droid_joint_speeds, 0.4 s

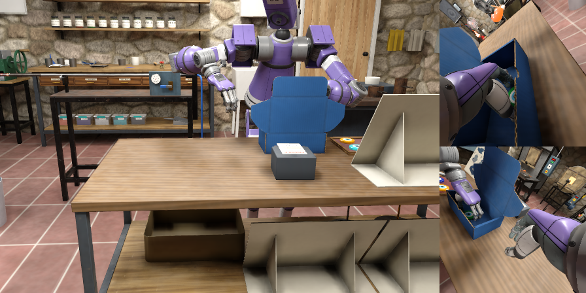R joints 72 75 -40 108 90 -56 1, 505 -282 153, -2 19 -98, 89 46 7, 24, tips 15 27 125, 21 66 125, 4 66 125, -12 67 122. L joints 78 22 -59 92 59 -64 -17, 525 -33 21, 7 2 -100, -35 94 -1, 71, tips 15 -4 124, 24 -90 125, 6 -90 125, -10 -40 61. Torso joints 400. Base. Camera 1886 -407 416, -96 6 -29, 6 100 1

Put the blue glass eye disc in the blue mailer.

[0.00, 0.00, 0.00, 0.00, 0.00, 0.00, 0.00, 0.74, 0.000, 0.000, 0.000, 0.000, 0.000, 0.000, 0.000, 0.000, 0.000, 0.000, 0.000, 0.000, 0.04, 0.01, 0.02, 0.05, 0.02, -0.06, 0.04, 0.25, 0.000, 0.000, 0.000, 0.000, 0.000, 0.000, 0.000, 0.000, 0.000, 0.000, 0.001, 0.009, 0.000, 0.000, 0.000, 0.000]
